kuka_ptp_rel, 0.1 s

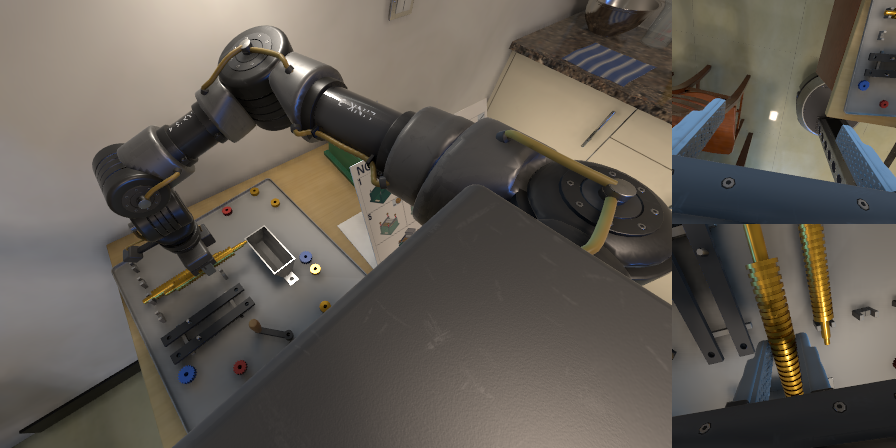R joints 89 0 -111 86 -69 -2 87, 507 -18 91, 5 0 -100, 100 -2 5, 24. L joints 150 51 -135 118 -80 33 136, 420 401 395, 0 0 -100, -17 -98 0, 110. Torso joints 808. Base. Head -42 56. Camera 103 -46 672, 42 -37 -83, -67 -74 0

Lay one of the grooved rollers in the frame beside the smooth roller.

R: PTP_REL {A1 1.27, A2 3.74, A3 0.13, A4 4.39, A5 -0.47, A6 -1.27, A7 0.65}
R: GRIP(0.3)
L: PTP_REL {A1 0.16, A2 0.08, A3 -0.15, A4 0.02, A5 0.01, A6 0.02, A7 -0.10}
